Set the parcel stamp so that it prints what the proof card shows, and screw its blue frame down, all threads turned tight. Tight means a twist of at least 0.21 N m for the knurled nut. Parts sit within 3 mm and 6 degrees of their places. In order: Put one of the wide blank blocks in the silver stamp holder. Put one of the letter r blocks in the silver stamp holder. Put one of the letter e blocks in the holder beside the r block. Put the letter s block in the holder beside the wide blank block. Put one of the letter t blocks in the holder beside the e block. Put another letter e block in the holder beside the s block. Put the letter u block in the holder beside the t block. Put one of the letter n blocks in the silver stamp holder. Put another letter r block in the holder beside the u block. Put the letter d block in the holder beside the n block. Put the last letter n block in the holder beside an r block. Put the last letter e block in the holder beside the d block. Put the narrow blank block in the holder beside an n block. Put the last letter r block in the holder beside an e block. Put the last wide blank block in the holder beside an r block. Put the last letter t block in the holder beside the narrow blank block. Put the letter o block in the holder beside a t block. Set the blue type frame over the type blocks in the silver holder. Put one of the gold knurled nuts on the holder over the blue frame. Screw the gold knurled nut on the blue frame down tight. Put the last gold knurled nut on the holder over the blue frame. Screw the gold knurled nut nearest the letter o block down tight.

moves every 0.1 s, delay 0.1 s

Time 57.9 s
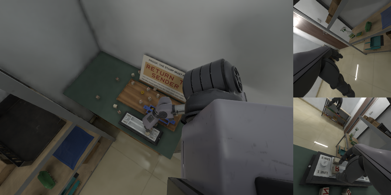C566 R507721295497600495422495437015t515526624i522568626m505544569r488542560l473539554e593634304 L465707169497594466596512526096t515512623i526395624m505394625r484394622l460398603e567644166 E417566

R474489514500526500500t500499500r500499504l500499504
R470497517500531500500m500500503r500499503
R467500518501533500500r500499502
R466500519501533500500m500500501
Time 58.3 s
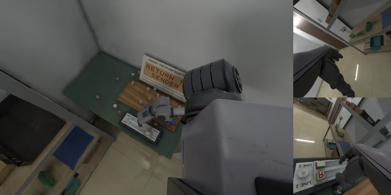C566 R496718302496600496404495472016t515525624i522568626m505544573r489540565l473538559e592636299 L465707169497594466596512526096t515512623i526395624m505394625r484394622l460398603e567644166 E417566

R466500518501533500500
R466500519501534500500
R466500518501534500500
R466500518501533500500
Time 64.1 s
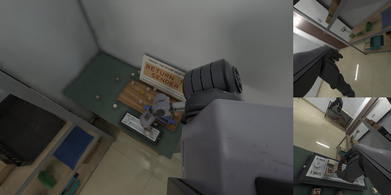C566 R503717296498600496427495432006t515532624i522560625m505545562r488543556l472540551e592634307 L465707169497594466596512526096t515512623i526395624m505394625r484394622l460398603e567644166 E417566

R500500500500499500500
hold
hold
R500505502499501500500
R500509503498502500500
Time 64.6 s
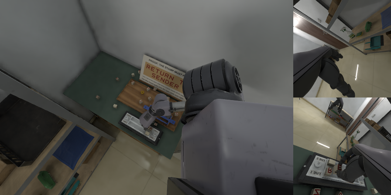C566 R503717296498600496428495431006t515532624i522560625m505545562r488543556l472540551e592634308 L465707169497594466596512526096t515512623i526395624m505394625r484394622l460398603e567644166 E417566

R500512503
R501514501
R501513499
R500510500
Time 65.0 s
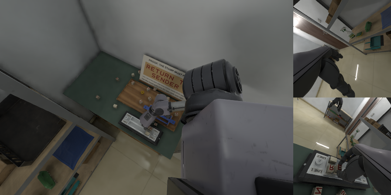C566 R503722297498600494427494432006t515532624i522560625m505545562r488543556l472540551e590636308 L465707169497594466596512526096t515512623i526395624m505394625r484394622l460398603e567644166 E417566

R501507500
R502505500
R502503500
hold
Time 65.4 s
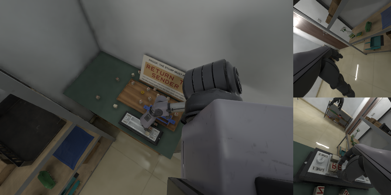C566 R504726297497600494427494432005t515532624i522560625m505545562r488543556l472540551e589637307 L465707169497594466596512526096t515512623i526395624m505394625r484394622l460398603e567644166 E417566

hold
R501500501t501506499i499493498
R501499502t500499500i500499500
Ri500501500
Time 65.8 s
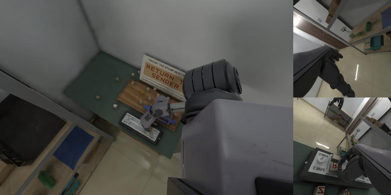C566 R504726297497600494427494432006t515532624i522561625m505545562r488543556l472540551e589637307 L465707169497594466596512526096t515512623i526395624m505394625r484394622l460398603e567644166 E417566

Rt500499500
Rt500499500i500500499
Ri500500499
Rt500498500i500501500
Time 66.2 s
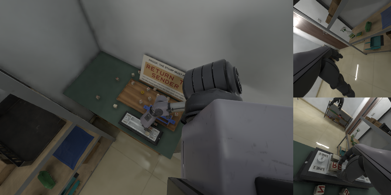C566 R504726298497600494427494432008t514531624i522563625m505545562r488543556l472540551e589637307 L465707169497594466596512526096t515512623i526395624m505394625r484394622l460398603e567644166 E417566

R500499500
R500493501501499501500t500498500i500502500
R499487502501496502500i500501500
R498488507502489504500i500501500m500499502r500499502l500499502
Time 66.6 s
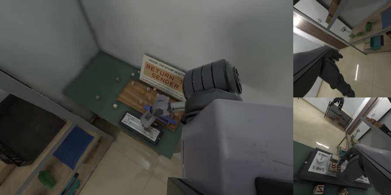C566 R504723298496600495428494431011t514529624i522565625m505545562r488543556l472540551e590635309 L465707169497594466596512526096t515512623i526395624m505394625r484394622l460398603e567644166 E417566

R496491513503482506500t500499500i500501500m500499506r500499505l500499504
R494496519504477509500t501498500r500499505l500499504
R494499522503473511500i500501500m500500506r500499505l500499505
R495500523502472511500m500500506r500499505l500499504
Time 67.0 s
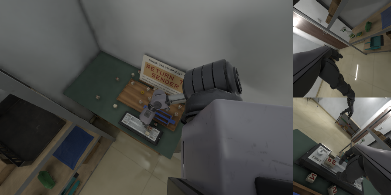C566 R501721305485599497456490411013t515527624i522566625m505544568r488542561l473539556e585633323 L465707169497594466596512526096t515512623i526395624m505394625r484394622l460398603e567644166 E417566

R495501523501472511500m500500505r500499505
R495505523500473511500m500500504l500499502
R495509521499475510500
R496515515499482507500
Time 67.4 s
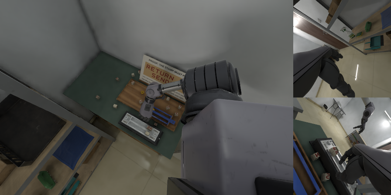C566 R499722314473596490491487401013t515527624i522566625m505544574r489541566l473538559e577631333 L465707170497594466596512526096t515512623i526395624m505394625r484394622l460398603e567644166 E417566

R498521509499489505500
R499519503
R500513501
R500507500
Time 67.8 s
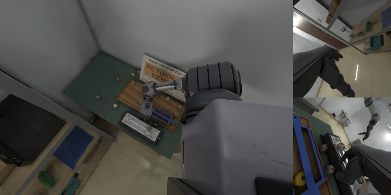C566 R498729317469594484506485401013t515527624i522566625m505544574r489541566l473537559e569636333 L465707169497594466596512526096t515512623i526395624m505394625r484394622l460398603e567644166 E417566

hold
R500500500
hold
hold
R501507497
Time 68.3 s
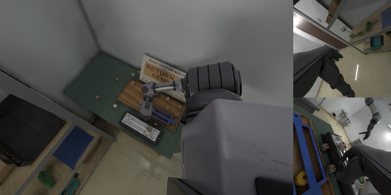C566 R498730317469594484506486401013t515527624i522566625m505544574r489541566l473537559e568638331 L465707169497594466596512526096t515512623i526395624m505394625r484394622l460398603e567644166 E417566

R503514494500501500500i500499500
R502515494t500503500i500496500
R501513498
Ri500497500
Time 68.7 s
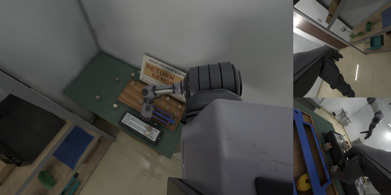C566 R499736315469594485505485401011t515528624i522563625m505544574r489541566l473537559e567640328 L465707169497594466596512526096t515512623i526395624m505394625r484394622l460398603e567644166 E417566

R500503500t500503500i500496500
hold
Rt500500501i500501500
Rt501503499i500496498m500500499
R500500500t501509498i499491497m500500497r500500497l500500498
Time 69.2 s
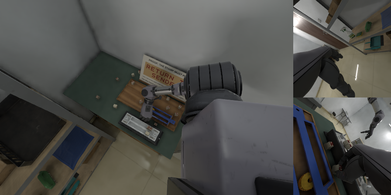C566 R499737315469594485505486401008t515530624i522561626m505544574r489541566l473537559e566641327 L465707169497594466596512526096t515512623i526395624m505394625r484394622l460398603e567644166 E417566

R500498500t501513496i499487495
R500492500i499488496m500500497r500500497l500500497
R500483500t502513496i499488496m500500497r500500497
R500470500500501500500m500500497l500500498
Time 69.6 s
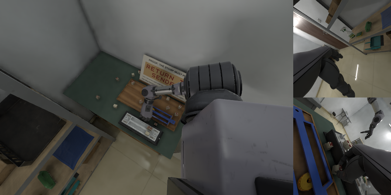C566 R499735315469594485505486401005t514531624i522560625m505544571r489541563l473537557e568639329 L465707169497594466596512526096t515512623i526395624m505394625r484394622l460398603e567644166 E417566

R500459497500503500500m500500497r500500497l500500498
R500460488500511500500m500500497r500500497l500500498
R499467478500519500500
R499479468499526500500i499487495m500500497r500501497l500501498
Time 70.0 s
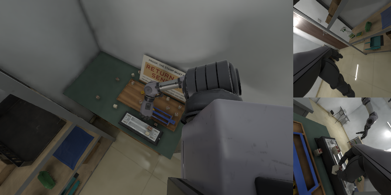C566 R499720313468594488498487401005t514532624i522560625m505544567r489541560l473537555e576631335 L465707170497594467596512527096t515512623i526395624m505394625r484394622l460398603e567644166 E417566

R498489464499531501500
R497496463500533501500m500500497l500501498
R497499465500532501500m500501498r500501499
R498501471500526501500
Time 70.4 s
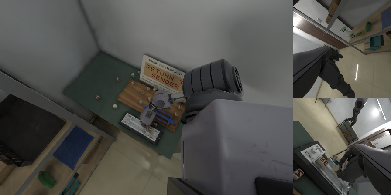C566 R498714300466594502456486411005t514532624i522560625m505544564r488542557l473538553e592630317 L465707169497594466596512527096t515512623i526395624m505394625r484394622l460398603e567644166 E417566

R498503477500521500500m500501499r500501499l500501499
R499506487501512500500
R499509494501505500500
R500506499
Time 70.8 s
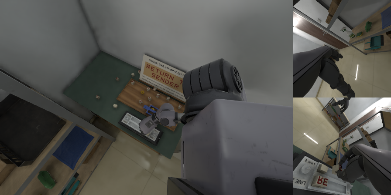C566 R497716290468594512432486429006t514532624i522560625m505545563r488543556l472539551e596633289 L465707169497594466596513526096t515512623i526395624m505394625r484394622l460398603e567644166 E417566

hold
hold
R500501500
hold
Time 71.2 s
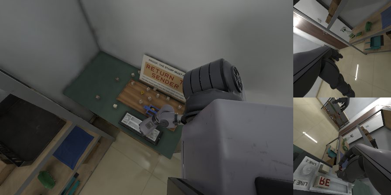C566 R497717290468594513431486429006t514532624i522560625m505545563r488543556l472539551e596634287 L465707169497594466596512526096t515512623i526395624m505394625r484394622l460398603e567644166 E417566

hold
hold
R500506500499502500500
R500512500498503500500
R500514500498503500500
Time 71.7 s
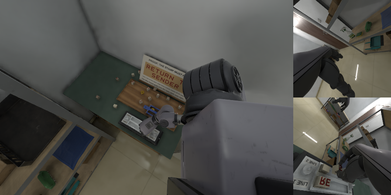C566 R497718290468594513430486430006t514532624i522560625m505545563r488543556l472539551e595634287 L465707169497594466596512526096t515512623i526395624m505394625r484394622l460398603e567644166 E417566

R500512501498502500500t504512496l500501499
R501511500
R501509499
R501506498
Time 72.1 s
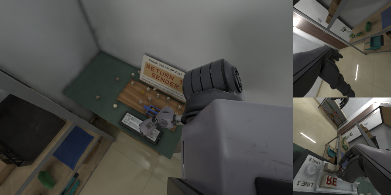C566 R497724290469594511428484433006t515532624i522560625m505545563r488543556l472540551e593636288 L465707169497594466596512526096t515512623i526395624m505394625r484394622l460398603e567644166 E417566

R502505498
hold
hold
R500500498t502510498i499491497
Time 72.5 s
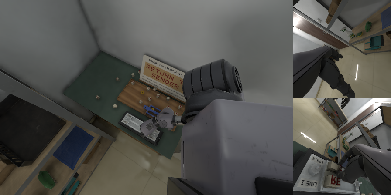C566 R498726289469594511428484433006t515531624i522559625m505545563r488543556l472540550e593636288 L465707169497594466596512526096t515512623i526395624m505394625r484394622l460398603e567644166 E417566

R499499498t501503499i500497499
Rt501500500i500501500
Rt501500500
Rt501500500i500501500
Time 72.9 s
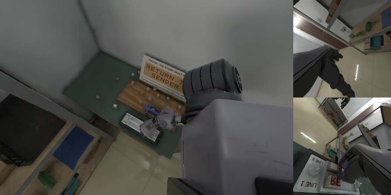C566 R498726289469594511428484433008t514529624i522560625m505545563r488543556l472540550e593636287 L465707169497594466596512526096t515512623i526395624m505394625r484394622l460398603e567644166 E417566

R500499499t501501500
R499492501500501500500t501500500i500502500
R497485505500504500500t501497499i501504500
R489483514499512499500t500496499
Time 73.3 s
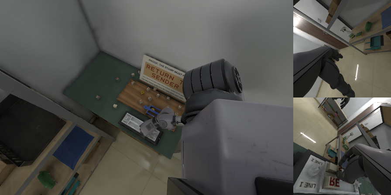C566 R497724289469594511427484433010t515529624i522561625m505545563r488543556l472540550e593636287 L465707169497594466596512526096t515512623i526395624m505394625r484394622l460398603e567644166 E417566

R480484523498520497500t500497500i500504500m500499503r500499502l500499502
R472485531497527496500i500503501m500499507r500499505l501498505
R469485536497532496500i500503501m500498507r500499505l501498506
R469486538497534497500m500499507r500499505l500498505
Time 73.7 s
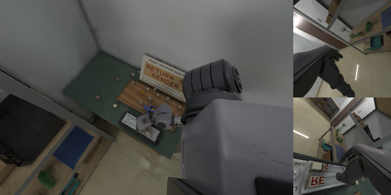C566 R490717298476596515412485455015t515525624i522566625m505544565r488542558l473539552e591637285 L465707169497594466596512526096t515512623i526395624m505394625r484394622l460398603e567644166 E417566

R472487537497533498500i500501500m500500505r500499505l500499504
R478490537496533498500t500499501r500499505l500500503
R486494537496533499500m500501502
R496498537496534499500m500500501
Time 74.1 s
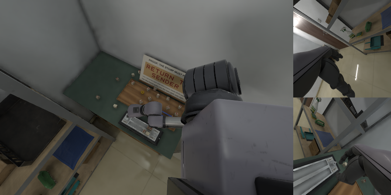C566 R479712314489598517401489503016t515525624i522568626m505543573r489541564l473537558e583643286 L465707169497594466596513526096t515512623i526395624m505394625r484394622l460398603e567644166 E417566

R505502536496534499500m500500501
R516507536496534500500
R525510537496534501500
R536514536496535502500
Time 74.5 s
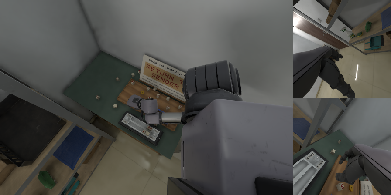C566 R481713329498599513414491551017t515524625i522568626m505544574r489540566l473538559e579645294 L465707169497594466596512526096t515512623i526395624m505394625r484394622l460398603e567644166 E417566

R541517535496534502500
R545519534496534502500
R543518533497532503500
R535519528498527503500
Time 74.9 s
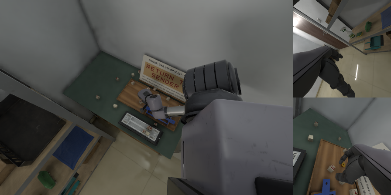C566 R500720346499600506456495589017t515524625i522568626m505544574r489540566l473538559e585640306 L465707169497594466596512526096t515512623i526395624m505394625r484394622l460398603e567644166 E417566

R525519519499519502500
R514517510499510500500
R505513503
R500507501500501500500
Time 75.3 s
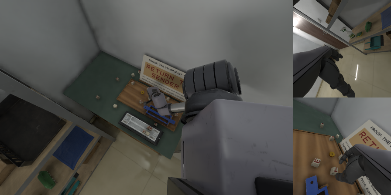C566 R509727353498600504477496597017t515524625i522568626m505544574r489540566l473538559e584640308 L465707169497594466596512526096t515512623i526395624m505394625r484394622l460398603e567644166 E417566

hold
hold
hold
hold
R499507503
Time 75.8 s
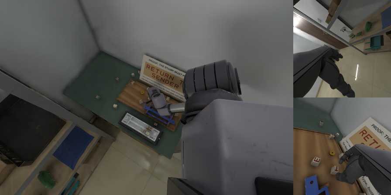C566 R509729353498600504478496598017t515524625i522568626m505544574r489540566l473538559e583640308 L465707169497594466596512526096t515512623i526395624m505394625r484394622l460398603e567644166 E417566

R499514506t501504500i500498500
R498515505t500507500i499495500
R499512502
R500508499t500506500i500494500
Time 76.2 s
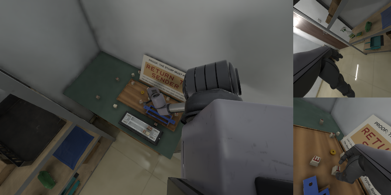C566 R508734355498600504478496598011t515529625i522565626m505544574r489540566l473538559e579643307 L465707169497594466596512526096t515512623i526395624m505394625r484394622l460398603e567644166 E417566

Rt500506500i499494500
R500500500t500506500i500498500
Rt501505498i500495498
Rt501511496i499489496m500500497r500500497l500500498
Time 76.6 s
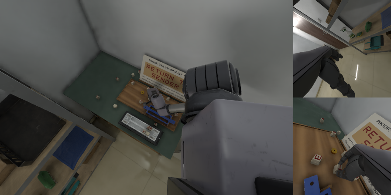C566 R508735355498600504478496598006t514532625i522562626m505544574r489540566l473538559e579643307 L465707169497594466596512526096t515512623i526395624m505394625r484394622l460398603e567644166 E417566

Rt502514495i499484494
R500498500t502514495m500500497r500500497l500500497
R500491500t503515495i499485494m500500497r500500497
R499482500500498500500m500500497l500500498
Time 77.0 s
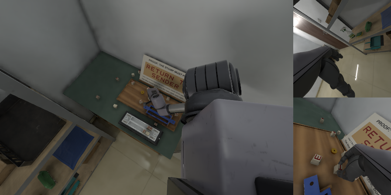C566 R508735355498600504478496598004t513533624i522561626m505544571r489540563l473538557e580642308 L465707169497594466596512526096t515512623i526395624m505394625r484394622l460398603e567644166 E417566

R493468496501494499500m500500497r500500497l500500498
R484459490500488500500
R472462481500478500500m500500497r500501497l500501498
R463470475500470500500
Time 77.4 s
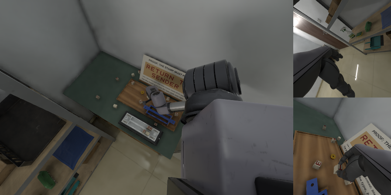C566 R503720352497600504465495594004t513533624i522561625m505544568r489540560l473538554e586638310 L465707169497594466596512526096t515512623i526395624m505394625r484394622l460398603e567644166 E417566

R457475470500466500500t504515496m500500497r500501497l500501498
R456477470500465500500
R462481470500465500500m500501497r500501498l500501498
R469484470499464501500
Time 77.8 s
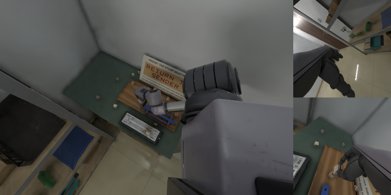C566 R488711341497600503429496570004t513533624i522561625m505544565r488542557l473539553e584640308 L465707169497594466596512526096t515512623i526395624m505394625r484394622l460398603e567644166 E417566

R479489469499464501500
R489494469499465500500
R500499468499465500500
R510504467499464500500
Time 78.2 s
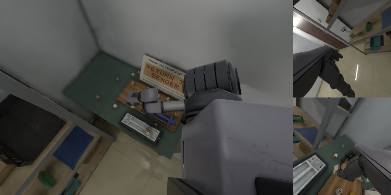C566 R478706327496600501403496526005t514533625i522561625m505545563r488542556l472540551e582641308 L465707169497594466596512526096t515512623i526395624m505394625r484394622l460398603e567644166 E417566

R520509467499465500500
R527512466499465500500
R531514466499465499500
R532514468499466499500t505515495r500501500
